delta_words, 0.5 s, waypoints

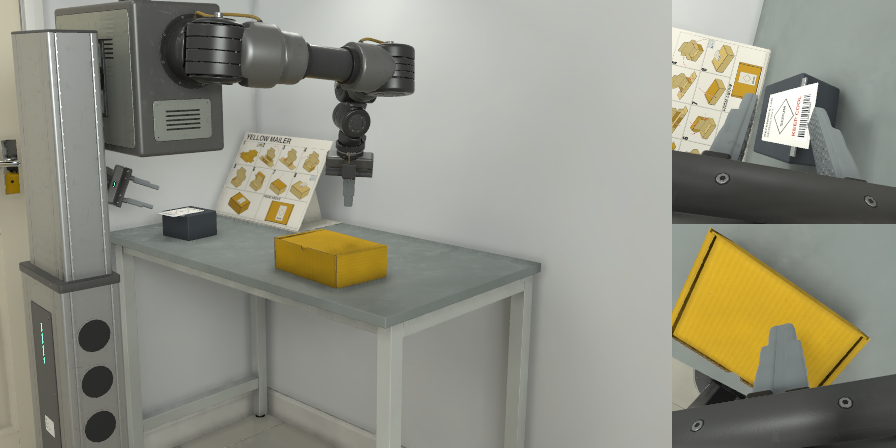R 30 347 1895, -3 97 25, 100 4 -7, 0. L -524 393 2219, 93 33 14, -28 91 -32, 46. Base. Camera 525, 0 21 98, 100 0 0

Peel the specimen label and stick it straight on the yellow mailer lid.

R right 0 L left 14 down 3 away 15 tipaway 2 tipright 3 B500500500
